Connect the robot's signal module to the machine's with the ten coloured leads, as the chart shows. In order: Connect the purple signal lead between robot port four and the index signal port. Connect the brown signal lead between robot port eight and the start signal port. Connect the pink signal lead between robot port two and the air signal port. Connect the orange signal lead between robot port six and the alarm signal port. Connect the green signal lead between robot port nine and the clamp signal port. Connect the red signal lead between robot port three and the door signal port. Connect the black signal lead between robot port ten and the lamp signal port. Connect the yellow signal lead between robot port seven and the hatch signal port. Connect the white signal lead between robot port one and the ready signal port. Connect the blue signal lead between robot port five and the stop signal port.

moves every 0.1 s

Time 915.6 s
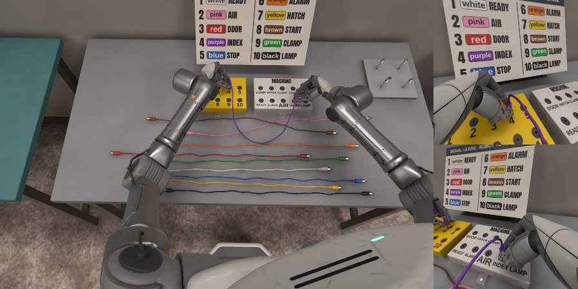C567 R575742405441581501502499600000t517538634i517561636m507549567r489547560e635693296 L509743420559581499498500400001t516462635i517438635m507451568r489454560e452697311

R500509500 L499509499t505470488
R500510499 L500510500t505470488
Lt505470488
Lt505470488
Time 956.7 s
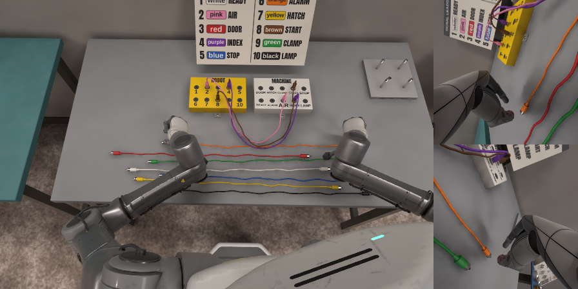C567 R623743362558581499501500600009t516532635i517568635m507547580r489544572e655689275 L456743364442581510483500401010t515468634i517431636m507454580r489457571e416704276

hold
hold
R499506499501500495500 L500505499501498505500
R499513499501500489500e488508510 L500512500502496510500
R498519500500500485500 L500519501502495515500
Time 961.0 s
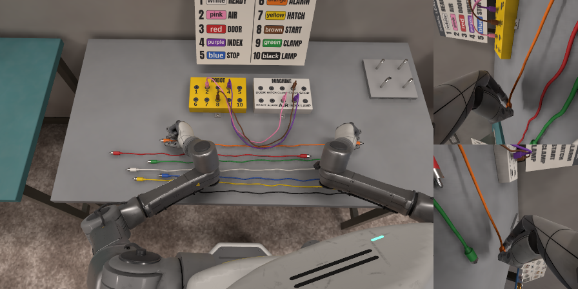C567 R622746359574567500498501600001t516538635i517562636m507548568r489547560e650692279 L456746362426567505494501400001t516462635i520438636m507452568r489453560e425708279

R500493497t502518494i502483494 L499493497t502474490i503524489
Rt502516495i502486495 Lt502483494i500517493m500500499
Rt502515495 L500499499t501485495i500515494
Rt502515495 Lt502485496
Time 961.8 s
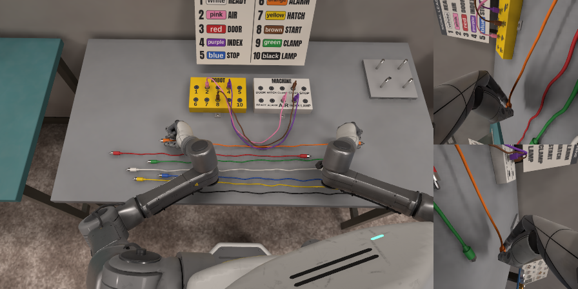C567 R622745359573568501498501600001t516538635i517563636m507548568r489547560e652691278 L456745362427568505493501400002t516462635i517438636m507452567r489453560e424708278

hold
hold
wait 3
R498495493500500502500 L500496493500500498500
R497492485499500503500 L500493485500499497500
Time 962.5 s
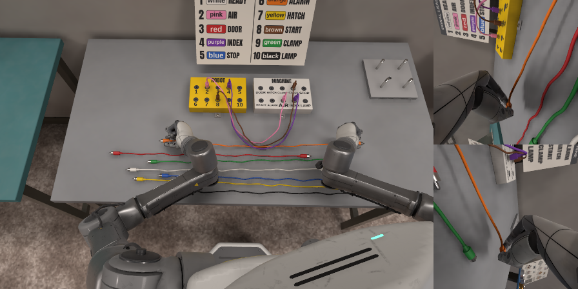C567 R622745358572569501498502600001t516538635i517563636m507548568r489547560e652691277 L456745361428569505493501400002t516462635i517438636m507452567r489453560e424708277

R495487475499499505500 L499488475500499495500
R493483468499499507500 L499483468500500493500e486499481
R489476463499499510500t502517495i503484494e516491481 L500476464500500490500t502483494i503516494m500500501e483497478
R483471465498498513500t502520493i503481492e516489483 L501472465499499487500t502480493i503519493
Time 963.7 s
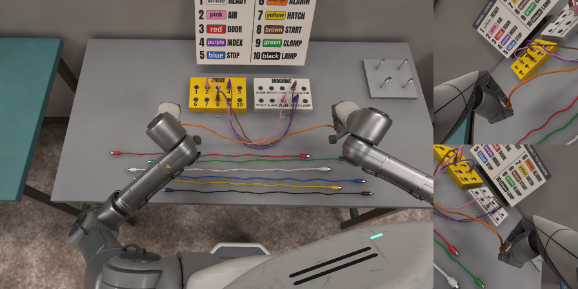C567 R597718360522598497486507599000t517539635i517562636m507548568r489547560e656683283 L462718361479598502496501400000t517461635i517438636m507452568r489453560e418705276

R467487540497497521500t503530487 L506488536500499480500t504470488
R466493542498497520500t503530487 L507495538500499480500t504470487
R466499543498497520500t503530487 L507500539501500480500t503470487e509497517
R466502543498497520500t503530487 L507503539501499480500t503470487
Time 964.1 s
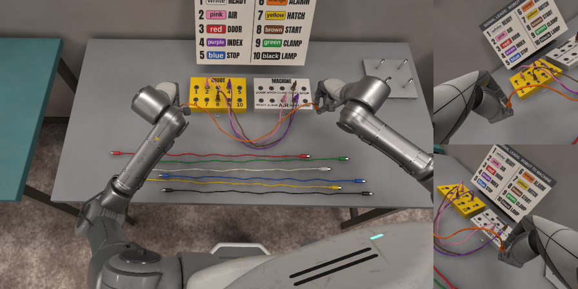C567 R580714379491599491478507597000t517539635i517562636m507548568r489547560e648684294 L467714378511599500496500400000t517461635i517438636m507452568r489453560e422704284

R466503543498497520500t503530487 L507503539501499481500t503470487
R465504543498498519500t503530487 L507504539500499481500t503471488
R466505542498498519500t503530487 L507505539500499481500t503471488
R467509541498498519500t503530487 L507507538501499481500t503471488
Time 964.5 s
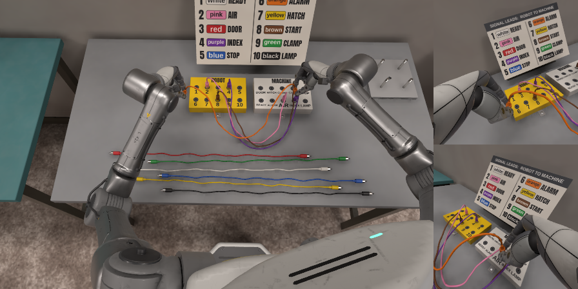C567 R565715396465593486473504596000t517539635i517562636m507548568r489547560e636685305 L471716394537593498497499400000t517461635i517438636m507452568r489453560e428703291

R470519537499498518500t503530487 L506515533501499482500t503471488
R475531530499498516500t503530487 L505523527501499485500t503471488
R486540516500499511500t503530487 L504530515501499490500t503471488
R496542503500501506500t503530487 L503533505501499494500t503471488
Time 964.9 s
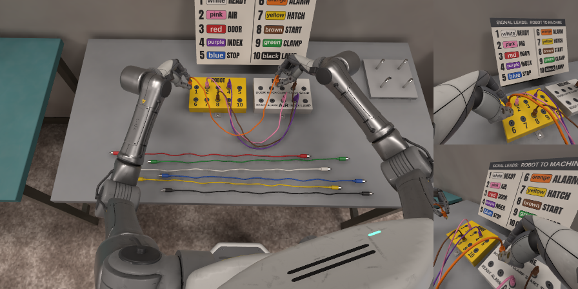C567 R554725409446582481468501595000t517539635i517562636m507548568r489547560e622687312 L475723406556583498497500400000t517461635i517438636m507452568r489453560e433703296

R501535494501501502500t503530487 L504532498t503471488
R502524490t503530487 L506527497t503471488
R501514491t503530487 L506521498t503471488
R500509492t502522492i504478491 L505517499t502478492i504523491m500500499
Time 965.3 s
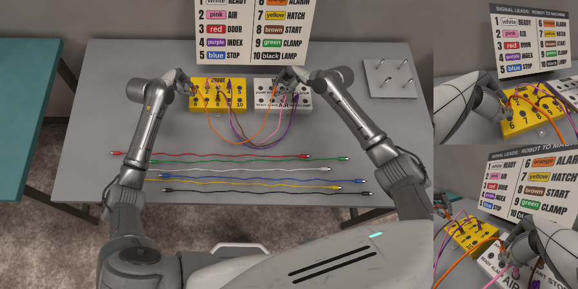C567 R554736407444581482469499595000t517539635i517562636m507548568r489547560e621691308 L477735406558581499498500400000t517461635i517438636m507452568r489453560e436706294

R500505494t501515495i502486495 L504511499t502481493i504520492
R500502496t502516495 L503507499t501486495i501516494
R500500497t502516495 Lt501486496
Rt502516495 Lt501485495
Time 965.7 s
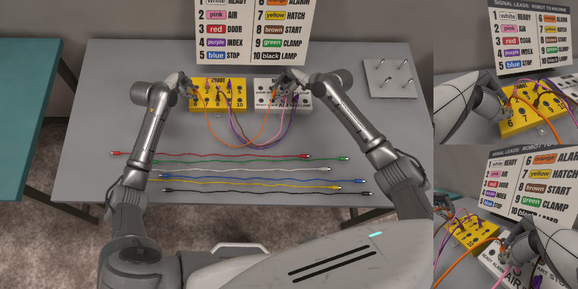C567 R554738405445581483469499595001t516538635i517562636m507548568r489547560e621693307 L478739406558582499498500400002t516463635i517438636m507452567r489453560e438706294

Rt502516495 Lt502484495i503515494
Rt502516495
Rt502516495
Rt502516495
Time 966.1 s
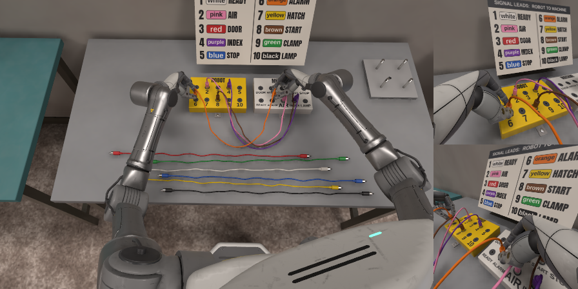C567 R554738405445581483469499595001t516538635i517562636m507548568r489547560e621693307 L478739406558582499498500400002t516463635i518438636m507452567r489453560e438706294

Rt502516495 L500498499
Rt502516495
Rt502516495
Rt502516495
Rt502516495
Rt502516495
R501501498500500501500t502516495 L500500499499500500500
R501506498t502516495 L500502499498500500500
R501508498t502516495 L500503500
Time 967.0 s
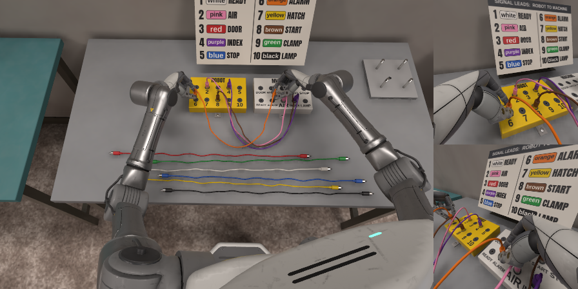C567 R554739405444581482469499595001t516538635i517562636m507548568r489547560e621693307 L478739406558582498498499400002t516463635i518438636m507452567r489453560e438706294

R500506499t502516495 L501503500
R500504499t502516495 L501503499
R500503499t502516495 L501503498
R500503498t502516495 L500503499
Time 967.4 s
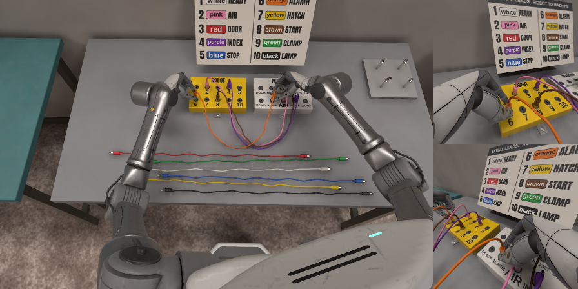C567 R554741405444581482469499595001t516538635i517562636m507548568r489547560e620693307 L478741406558582498498499400002t516463635i518438636m507452567r489453560e438706294

R500504499t502516495 L500504499
R501504499t502519494i503483494
R501503499t502522492i503480492 L501503499t503481494i502517494m500500501
Rt503525491i504478491 Lt503478492i503520492
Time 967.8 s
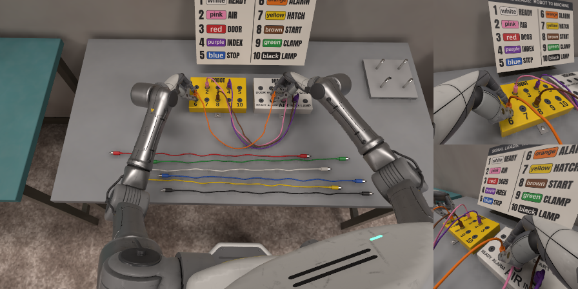C567 R554742405444581483469499595001t516538635i517562636m507548568r489547560e619693307 L478742406558581498498499400002t516463635i518438636m507452567r489453560e438706294

Rt503527489i505475489 Lt504475491i504522491
Rt503530487i505473487 Lt504473490i505525489
Rt504531487i506471487 Lt504471488i504528487
R500503499t504530487 L501502499t504470487i505529486
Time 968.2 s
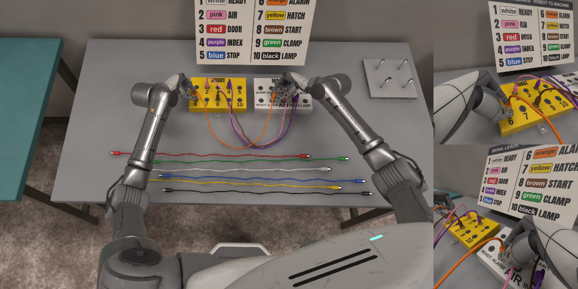C567 R554742405444581483469499595000t517539635i517562636m507548568r489547560e619694307 L478742406558581498498499400001t516462635i517438636m507452568r489453560e438706294

R500505499t503530487 L501504499t505470487
R500507499t504530487 L501506499t505470488
R500509499t504531487i506471486 L501508499t504471488
R500509499t504530487 L501509499499500500500t505471488
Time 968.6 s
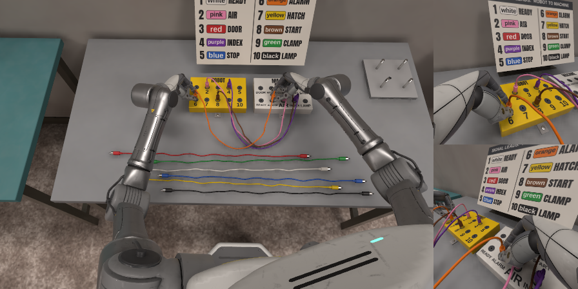C567 R554743405444581483469498595000t517539635i517562636m507548568r489547560e619693307 L478742406558581498498499400000t517461635i518438636m507452568r489453560e439706295

R500510499t504530487 L501510500t505470488
R500510499t504530487 L501510500t505470488
R500510499t504530487 Lt505470488
Rt504531487 Lt505470487
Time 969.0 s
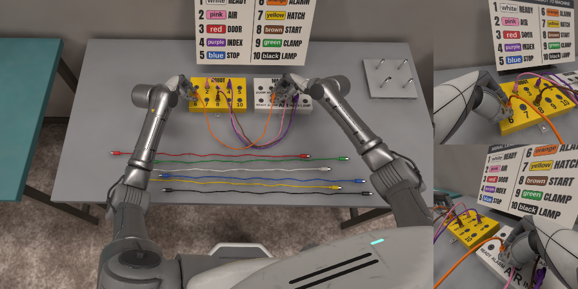C567 R554744405444581483469499595000t517539635i517562636m507548568r489547560e618694307 L478744406558581498498498400001t516462635i518439636m507452568r489453560e439706295

Rt504531487
R500505499t504531487 L501505499
R500503499t504531487 L501502499
R500502499t504531487 L501501499
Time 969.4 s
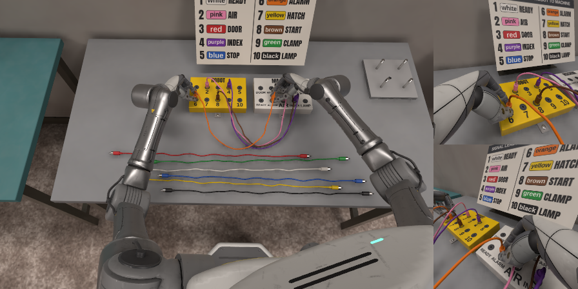C567 R554744405444581483469499595000t517539635i517562636m507548568r489547560e618694307 L478743406558581498498498400000t517461635i518438636m507452568r489453560e439706295

Rt504531487
R500502498t504531487
Rt504531487
Rt504531487
Rt503528488i505474488m500500501r500500501 Lt503484495i502515494
Rt501515494i502487494m500499505r500498505 Lt500499500i500501500
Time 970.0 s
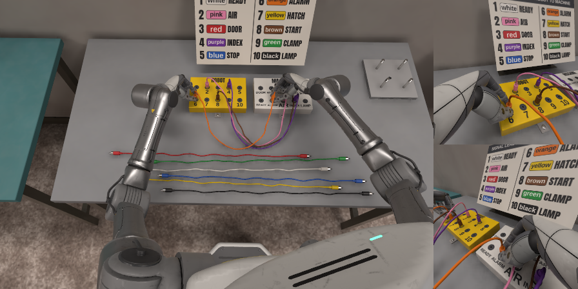C567 R554744405444581483469499595000t517539635i517562636m507548568r489547560e619694307 L478743406558581497498498400001t516462635i518438636m507452568r489453560e439706294

Rt500499499i500501499m500499511r500499505 Lt500501500i500499500
Rt499494500i499506500m500500507r500497508
Rt499494500i499507500m500500503r500498507 Lt500500499i500500499
Rt499494500m499500502 Lt500500499i500499500
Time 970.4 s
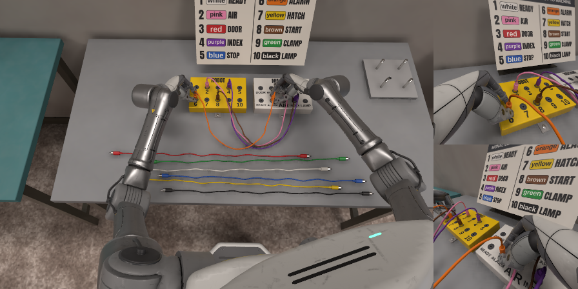C567 R554745405444581482469499595005t516535634i517566635m507547577r489544568e619694307 L478744406558581497498498400004t516464635i518436636m507452568r489453560e439706294

R500499498500500500500i500502500 Lt499504500i499495500m500500501
Rm500500502 Lt499505500i498494500m500499504r500502505
Rm500500502 Lt500503500i499496500m500500505
Ri500499500 Li499499500m500502508r500501506
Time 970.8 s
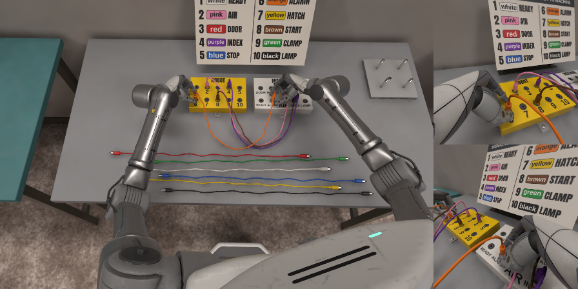C567 R554745405444581482469499595011t515531634i517569635m507547579r489543571e619694307 L478744406558581497498498400012t515469635i517431636m507451571r489455564e439706294

Lt500499500m499502506r500501506
Rt500501500 Lm499499504
R501495499 L499496499m500500502r500501503
R504489499 L497490499m500500502r500501502
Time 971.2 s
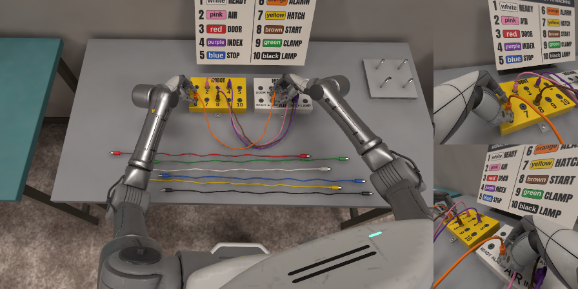C567 R554745405444581482469499595010t515531634i517569635m507547580r489543571e619694307 L478744406558581497498498400010t515468635i517431636m507452577r489456570e439706294

R508481499t500501500 L494481499m500500502
R511473498 L491473499m500500502
R512467498501500498500 L489468499500500502500
R512466498501501493500 L489468499500500506500
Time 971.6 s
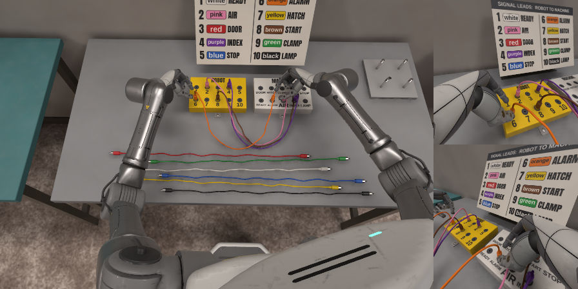C567 R558735405445582483469499595009t516532634i517569635m507547580r489543571e624692306 L474734406557582498498498400010t515468635i517431636m507453580r489457571e435704295

R513466494502502488500 L489468496501500512500
R518465489504502485500 L487466490501501516500
R524469480504502483500 L485468481500501518500
R528479471504502481500 L484476471500500519500
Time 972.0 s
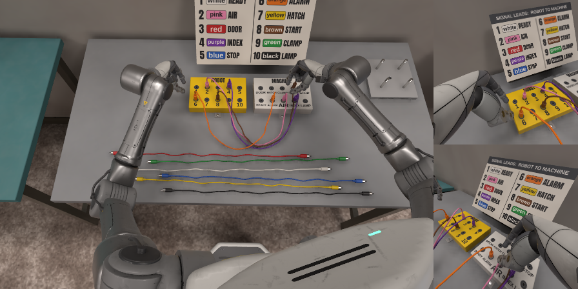C567 R566721401462592489472501596009t516532634i517569635m507547580r489543571e633687304 L468722403540592499498499400010t516468635i517431636m507453580r489457571e429701295

R530490465504502481500 L484487463500500519500
R529498463504502481500 L486496459500501519500
R529504462504502481500 L487502458499501519500
R528506462503502481500 L487505458499501520500
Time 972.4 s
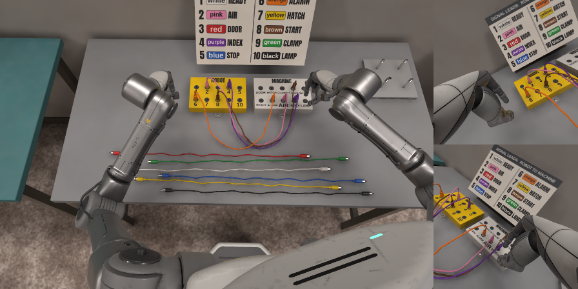C567 R579720387487599496477501597009t516532634i517569635m507547580r489543571e644687295 L461719388514599500499500400010t516468635i517431636m507453580r489457571e421702287

R528508461503502481500 L487508458499501520500
R528510462503502481500 L488510459499501519500
R527514463504502481500 L488515460499500519500
R526518464504502480500e512502479 L489519461500500520500
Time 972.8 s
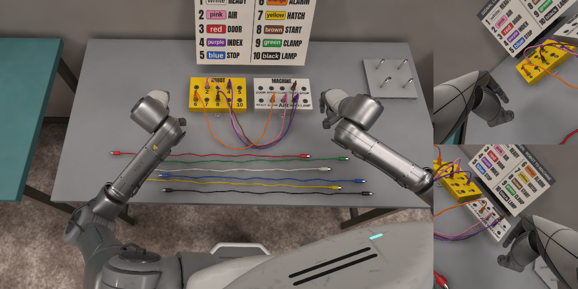C567 R591723372513599502480501598009t516532634i517569635m507547580r489543571e651688285 L454723372487599500499500400010t516468635i517431636m507453580r489457571e416704276

R525523465503502480500 L490524463500500520500
R524527467503502480500 L490527465499501520500
R522529469503502482500 L490529468499500519500
R520528472503502483500 L492528470499500517500
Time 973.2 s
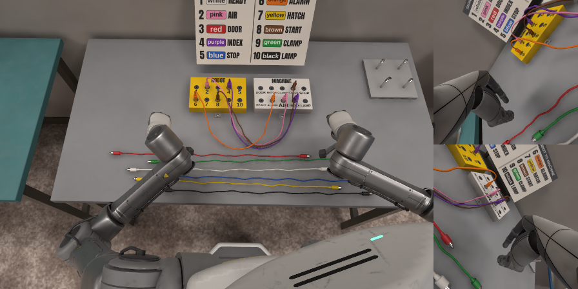C567 R602733359539592506484500599009t516532634i517569635m507547580r489543571e654690275 L449733358460592501498500400010t516468635i517431636m507453580r489457571e414706266

R517524476503502485500 L493524474500500515500
R514519481503502488500 L494519479500500513500
R510514485502501491500 L495515484500500510500
R508511489501501493500 L497511488500500506500
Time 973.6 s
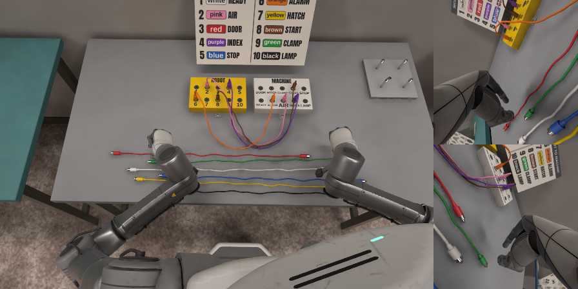C567 R608741351554583508486499599009t516532634i517569635m507547580r489543571e654694269 L446741349444583501498501400010t516468635i517431636m507453580r489457571e414707260

R506508492 L497508491500500504500
R504505494500500498500 L498505493
R502502496 L499503496
hold
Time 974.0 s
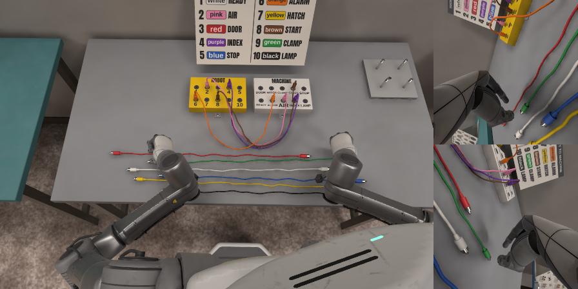C567 R610743349558581508486499599009t516532634i517569635m507547580r489543571e654694267 L445743346441581502498501400010t516468635i517431636m507453580r489457571e414708257

hold
R500499499
hold
R500503499500501497500 L500502499500500502500
R501508499501503493500 L500508499500499507500
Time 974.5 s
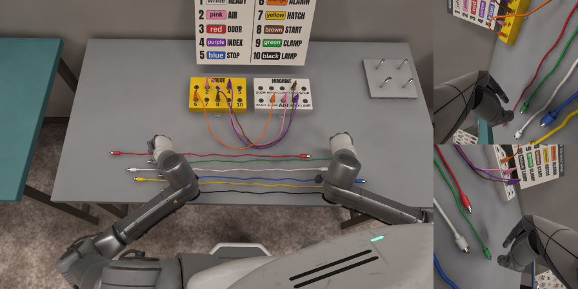C567 R610744349560580508487500599009t516532634i517569635m507547580r489543571e654695267 L445744346439579501498501400010t516468635i517431636m507453580r489457571e414708257

R501515499501504488500e483512511 L500515499499498513500
R500519500501505484500e477515514 L500520500499498517500
R499521501502506483500e473517514 L501521500500498517500
R498520500502506484500e473516512 L502519499500498516500
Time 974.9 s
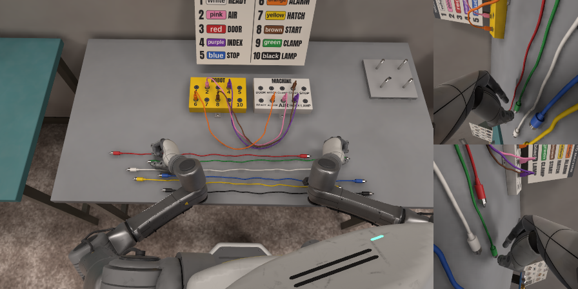C567 R611752349576565504495500600009t516532634i517569635m507547580r489543571e645700271 L444752347423564499502500400010t516468635i517431636m507453580r489457571e420711261

R499516499501504488500 L501516498500498512500
R499512498500502493500 L500513498500499506500
R500510498 L500510499
R500507499 L501506499
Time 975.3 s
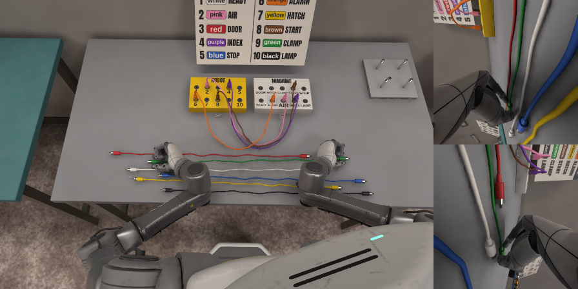C567 R612757349582558502498500600009t516532634i517569635m507547580r489543571e639704273 L444757346418557498503500400010t516468635i517431636m507453580r489457571e424713263

R500504499 L500503499
hold
hold
Rt500503500i500498500 Lt501496500i501505500
Rt501504500i501496500 Lt501494500i501506500
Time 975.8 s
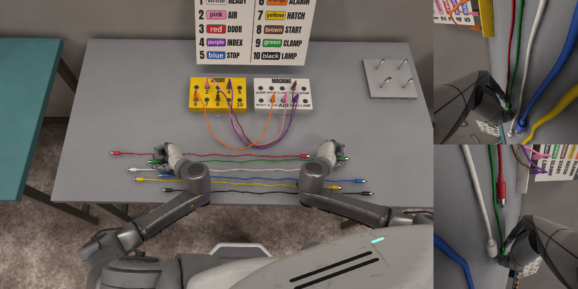C567 R611757349582558502498500600009t516533634i516568635m507547580r489543571e639704273 L444757346418557498503500400008t516467635i516432636m507453580r489457571e424713263

Rt501505500 Li501507500
Rt501506500i501495500 Lt501493499i501509499
Rt501507500i501494500 Lt501492499i501509499
Rt501508499i501493499 Li501509499
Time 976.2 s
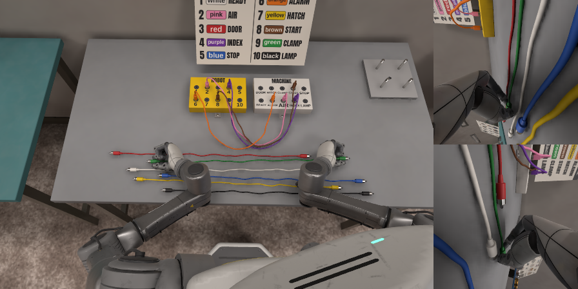C567 R611757349582558502498500600005t516535636i517566636m507547580r489543571e639704273 L444757346418557498503500400003t516463635i517436637m507453580r489457571e424713263

Rt502509499i501492499 Lt501489496i502513495m500500499r500500499
Rt502509499i501493500 Lt502478492i504523490m500500496r500500497
Rt501509497i501494498 Lt503470487i506531485
Rt502520493i503484493m500500497r500501498 L500502499t503471488i506530486m500500497r500500497
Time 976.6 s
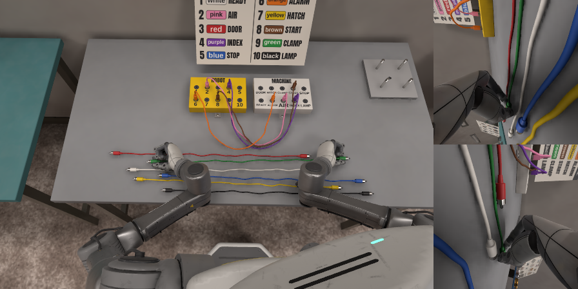C567 R611757349582558502498500600002t516536635i517563636m507547580r489543571e639704274 L444757346418557498503500400000t516462635i517438636m507453577r489457569e424713263

Rt504530488i505475488r500500497 Lt503470487m500500497r500500497
Rt504531486i506472486m500500496r500500497 Lt503471488m500500497r500500497
Rt504532487m500500497r500500497 Lt503471488m500500497r500500497
Rt504531487m500500497r500500497 Lt503471488m500500497r500499497
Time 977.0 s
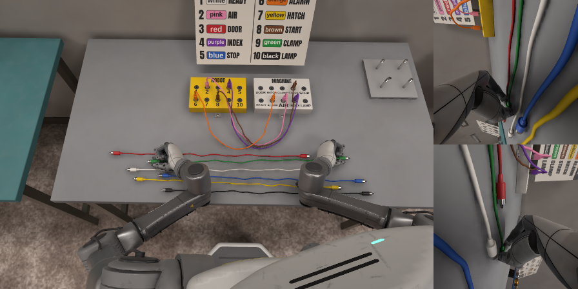C567 R611757349582558502498500600000t516538635i517561635m507547576r489543567e639704274 L444757346418557498503501400000t516462635i517438636m507453574r489457565e424713263

Rt503531487m500500497r500500497 Lt503471488m500500497r500499497
Rt503531487m500500497r500501497 Lt503471488m500500497r500499497
Rt503531487m500500497r500501497 Lt503471488m500500497r500499498
Rt503531487m500500497r500501497 Lt503471488m500499497r500499498
